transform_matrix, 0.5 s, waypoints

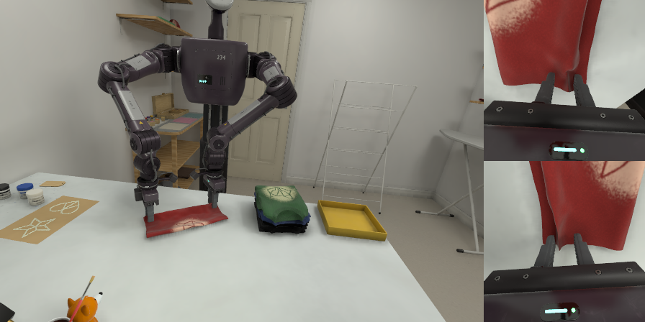R 490 -179 29, -4 -3 -100, 87 49 -5, 30. L 368 38 28, -4 -3 -100, -87 -50 5, 30. Base. Camera 1273 117 548, -94 3 -34, 1 100 7
right matrix: -0.494 0.869 -0.040 0.490 0.870 0.493 -0.027 -0.179 -0.004 -0.048 -0.999 0.029; gripper: 0.030
left matrix: 0.497 -0.866 -0.043 0.368 -0.867 -0.497 -0.025 0.038 0.000 0.050 -0.999 0.028; gripper: 0.030
base: 0.000 0.000 0.000

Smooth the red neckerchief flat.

right matrix: -0.495 0.869 -0.005 0.500 0.869 0.495 -0.005 -0.173 -0.002 -0.007 -1.000 0.017
left matrix: 0.498 -0.867 0.000 0.376 -0.867 -0.498 -0.005 0.043 0.004 0.002 -1.000 0.016
